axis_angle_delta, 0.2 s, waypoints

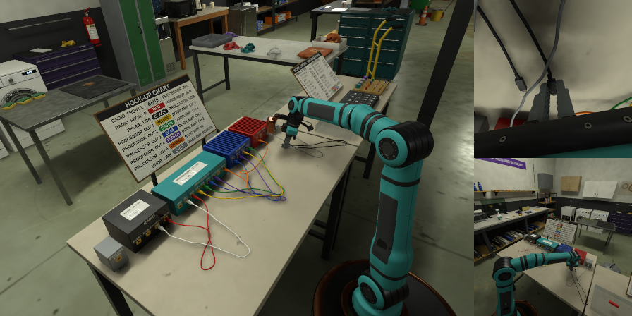R 522 -488 37, 24 4 -97, -18 98 0, 12. Base. Camera 362 739 815, 27 -78 -57, -96 -29 -5

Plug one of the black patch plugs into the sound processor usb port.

position: 0.9 6.6 2.9; rotation: 0.02 -0.04 -1.00 4.8; gripper: 0.0
base: 0.0 0.0 0.0
